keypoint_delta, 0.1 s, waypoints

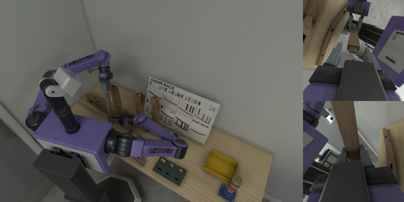R -299 1075 775, -100 6 7, 10 51 86, 35. L -308 906 876, 2 86 -51, -9 -51 -86, 62. Base. Camera 1381, -2 76 65, 100 3 0

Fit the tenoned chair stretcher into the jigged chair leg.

R501499500501506508499495491 L501515490499500501500500501 B500500501
